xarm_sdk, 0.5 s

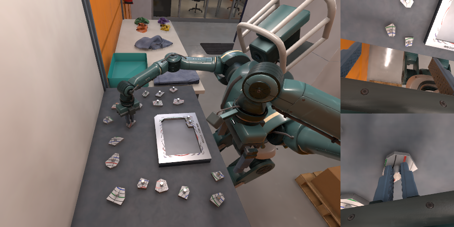R 595 -118 30, 1 0 -100, -84 -54 -1, 13. L 285 304 324, 0 0 -100, 0 -100 0, 110. Base. Camera 502 551 693, -14 -72 -68, -99 13 6
right.set_servo_cartesian([595.5, -118.0, 30.1, -179.5, 0.0, -57.3])
right.set_gripper_position(101)
left.set_servo_cartesian([285.1, 303.6, 324.4, 180.0, 0.0, 0.0])
left.set_gripper_position(850)
base.move(0.0, 0.0, 0.0)

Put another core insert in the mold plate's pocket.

right.set_servo_cartesian([591.5, -117.0, 75.7, -179.5, -0.1, -56.8])
right.set_gripper_position(0)
left.set_servo_cartesian([285.0, 303.6, 324.5, 180.0, 0.0, 0.0])
